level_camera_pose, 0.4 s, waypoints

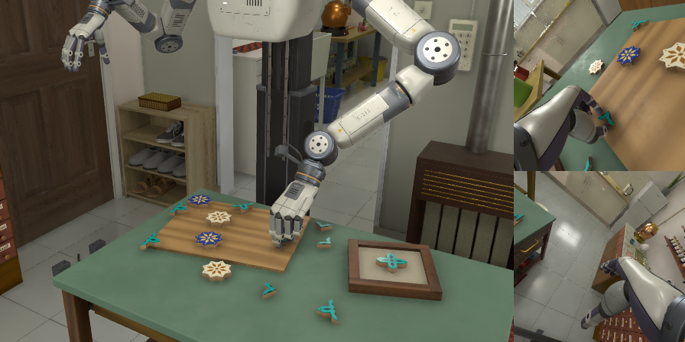R -468 303 1499, 0 100 0, -54 0 -84, 96, tips 15 -12 123, 21 106 124, 4 106 125, -13 107 122, -28 104 102. L 69 607 1048, 0 100 0, 66 0 75, 13, tips 15 -27 124, 15 -66 125, 6 -44 75, -10 -40 66, -22 -39 59. Base. Camera 631, 0 39 92, 100 -1 0
R383576625500600500446500416096t500500500i500500500m500500500r500500500l500500500 L517652512500600500566500575013t500500500i500500500m500500500r500500500l500500500 B500500500

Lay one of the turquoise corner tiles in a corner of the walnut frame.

L517651512500600500566500575013i499499500
